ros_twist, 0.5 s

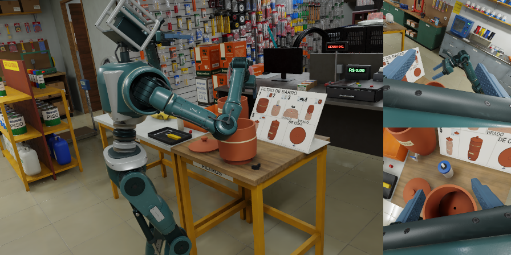R 535 -104 311, 37 52 -77, 72 -68 -10, 85. L 348 125 599, 66 -75 -7, -74 -66 11, 110. Base. Camera -219 -1339 643, 34 89 -31, 92 -39 -11

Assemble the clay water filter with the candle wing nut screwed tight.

right_twist: {linear: {x: 0.074, y: 0.151, z: -0.129}, angular: {x: -0.46, y: 0.23, z: 0.03}}
right_gripper: {position: 0.085}
left_twist: {linear: {x: 0.000, y: 0.000, z: 0.000}, angular: {x: 0.00, y: 0.00, z: 0.00}}
left_gripper: {position: 0.110}
cmd_vel: {linear: {x: 0.000, y: 0.000}, angular: {z: 0.000}}
